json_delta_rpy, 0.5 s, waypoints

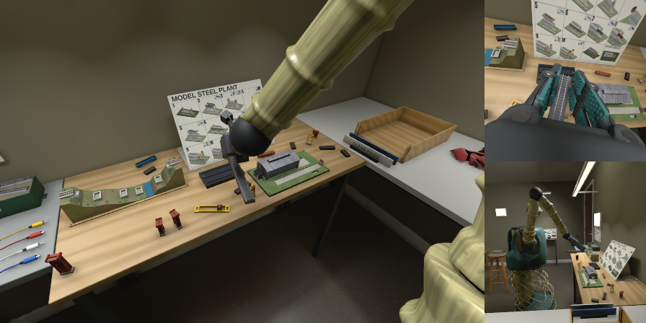R 652 -207 198, 76 -7 -65, -9 -100 0, 25. Base. Head -22 38. Camera 130 -33 573, 73 -30 -61, -38 -93 0

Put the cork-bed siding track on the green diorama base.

{"arm": {"position": {"x": -1.3, "y": -171.7, "z": -26.4}, "rotation": {"roll": -0.2, "pitch": 0.0, "yaw": -34.2}, "grip": 0.13}}
